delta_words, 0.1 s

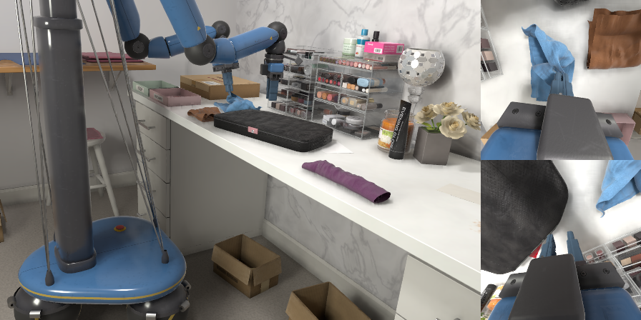R 130 281 1552, 0 100 0, -19 0 98, 26. L -28 284 1692, 20 97 -16, -94 15 -31, 2. Base. Camera 1126, 2 32 95, 100 -6 0

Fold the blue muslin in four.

R left 9 down 2 away 20 tipaway 0 L left 9 up 2 away 7 tipnear 3 ccw 3 tipright 2 open 2 B500500500
